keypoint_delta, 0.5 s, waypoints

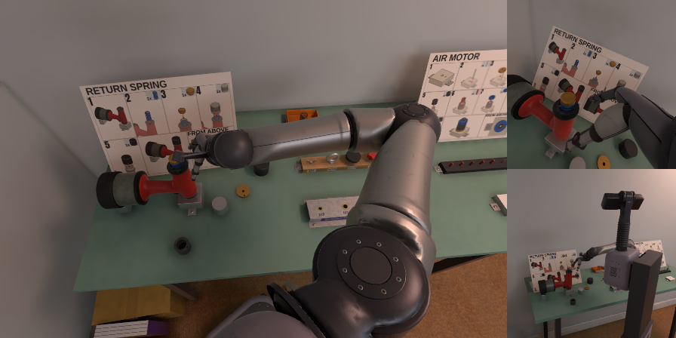R -146 497 349, -49 87 -9, -14 2 99, 78, tips 13 -6 105, 20 84 106, 5 86 105, -9 34 55. Base. Head -37 57. Camera 716, 0 84 55, 100 0 0

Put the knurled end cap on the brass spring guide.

R490586474583530523588529504t500506501i500499500m500495500r500500499 B500500500 E501500
